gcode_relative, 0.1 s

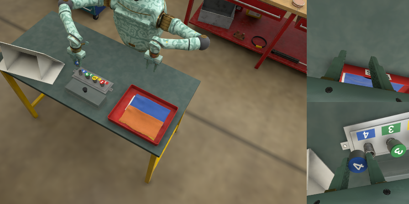R 596 -173 948, 16 -1 -99, 1 100 0, 31. L 397 282 978, 15 -1 -99, 0 100 -1, 44. Base. Camera 1377 665 2271, -49 -16 -85, -45 89 9

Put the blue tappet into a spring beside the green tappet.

T1 G91 G1 X5.2 Y6.9 Z-2.6 A0.0 B0.0 C0.0 S25.0
